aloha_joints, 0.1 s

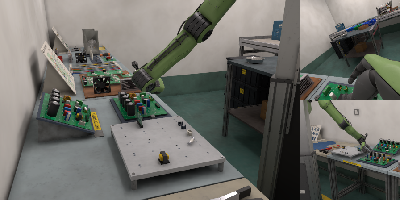R joints 4 36 38 -100 -154, 112 -610 59, -41 -72 -56, -87 49 1, 14, tips 15 26 125, 15 67 125, 7 43 74, -10 41 66. Torso joints 892. Base. Camera 1077 53 414, -78 -53 -33, -56 83 -2
[0.075, 0.635, 0.668, -1.749, -2.690, 0.15, 0.015, 0.026, 0.125, 0.015, 0.067, 0.125, 0.007, 0.043, 0.074, -0.010, 0.041, 0.066, 0.892, 0.000, 0.000, 0.000]

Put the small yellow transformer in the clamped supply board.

[0.074, 0.635, 0.676, -1.748, -2.673, 0.15, 0.015, 0.025, 0.125, 0.015, 0.067, 0.125, 0.007, 0.043, 0.074, -0.010, 0.041, 0.066, 0.892, 0.000, 0.000, 0.000]
